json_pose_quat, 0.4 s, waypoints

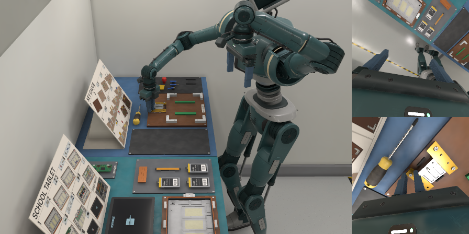R 465 -311 31, 0 0 -100, -84 -55 1, 18. L 360 379 521, 0 0 -100, 0 -100 0, 110. Base. Camera 960 1428 1109, -29 -80 -53, -94 34 0
{"right": {"position": [0.465, -0.311, 0.031], "rotation": [0.003, 0.880, -0.476, -0.001], "gripper": 0.018}, "left": {"position": [0.360, 0.379, 0.521], "rotation": [0.000, -1.000, 0.000, 0.000], "gripper": 0.110}, "base": [0.000, 0.000, 0.000]}

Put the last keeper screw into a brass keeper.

{"right": {"position": [0.465, -0.310, 0.037], "rotation": [0.003, 0.875, -0.483, -0.001], "gripper": 0.019}}
